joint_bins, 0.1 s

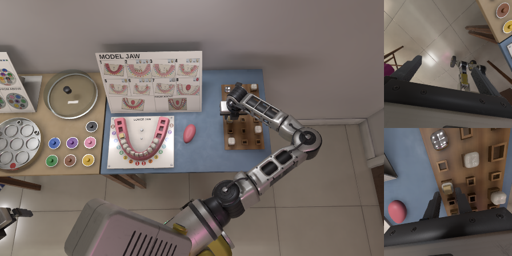R joints 59 98 -74 108 -91 75 -133, 311 -490 65, 0 0 -100, -60 -80 0, 33. L joints -24 125 26 97 121 -84 21, 414 375 259, 0 0 -100, 0 -100 0, 110. Torso joints 418. Base. Camera 60 -99 1207, 26 -19 -95, -61 -79 -1

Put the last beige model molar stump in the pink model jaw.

126 127 126 127 127 124 128 76 128 128 128 128 128 128 128 255 128 128 128 128
